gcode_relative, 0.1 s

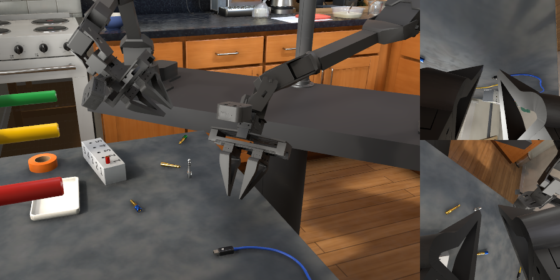R 488 -118 150, -27 69 -67, 12 71 69, 27. L 572 77 51, 58 -4 -81, 12 99 3, 23. Camera 1178 315 433, -83 -39 -40, -43 90 0

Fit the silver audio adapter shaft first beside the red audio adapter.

T1 G91 G1 X-0.1 Y1.7 Z0.4 A-0.3 B0.1 C0.8 S26.9
T2 G91 G1 X1.9 Y2.3 Z0.0 A-0.6 B-1.1 C1.7 S22.9
